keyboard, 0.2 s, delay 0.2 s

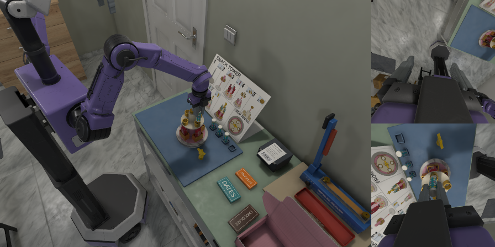R 56 826 770, 0 100 0, -84 0 -55, 21. L -372 513 1158, 0 100 0, 67 0 -74, 94. Base. Camera 1056, 0 76 65, 100 0 0

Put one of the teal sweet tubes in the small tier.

R> f1 w1 x19
